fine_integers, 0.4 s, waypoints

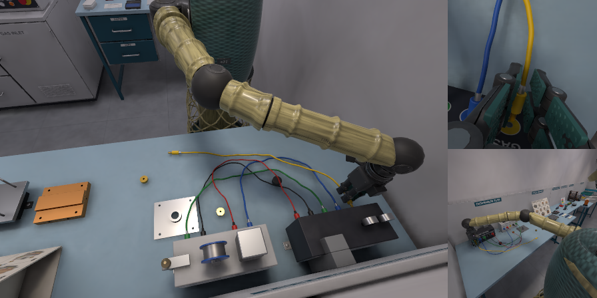R 790 353 67, 0 0 -100, -10 100 0, 14. Base. Camera 1010 -97 692, -56 8 -82, 10 99 3
79036,35276,6714,1502,-31342,61,1414,0,0,0

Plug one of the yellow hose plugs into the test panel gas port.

80299,35406,6589,1495,-31351,62,0,12,0,1
